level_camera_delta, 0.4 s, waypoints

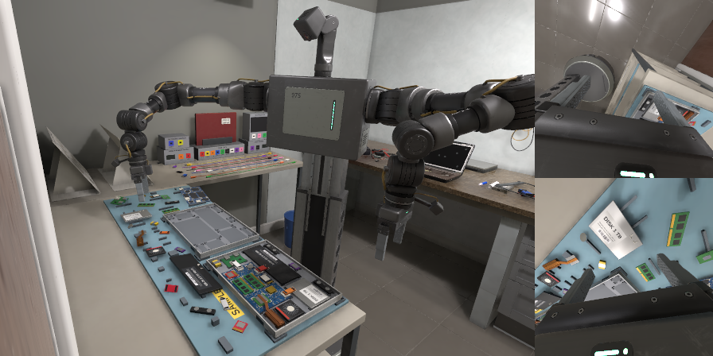R -461 465 1121, 13 99 -8, -23 11 97, 110. L 339 410 707, 0 100 0, -68 0 -74, 110. Base. Camera 570, 2 32 95, 100 -5 0

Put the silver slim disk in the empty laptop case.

R471494476507452517500 L500500500 B500500500
